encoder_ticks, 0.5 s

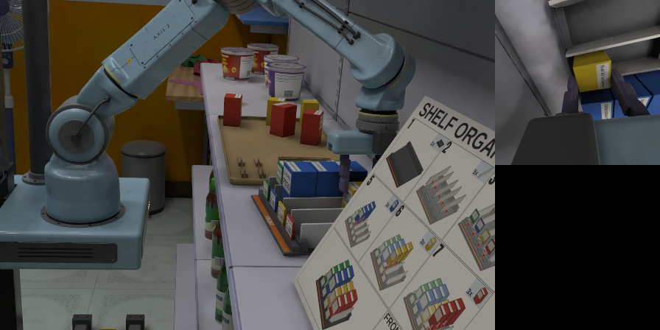R joints 2 39 -39 86 3 70 21, 568 -258 76, 1 -10 -100, -100 -10 0, 43. Torso joints 541. Base. Camera 251 -1194 413, 11 94 -31, 99 -10 6
2065,2497,1604,3023,2079,2850,2289,43,541,0,0,2048

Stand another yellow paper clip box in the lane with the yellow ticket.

2066,2494,1606,3023,2080,2847,2286,50,541,0,0,2048
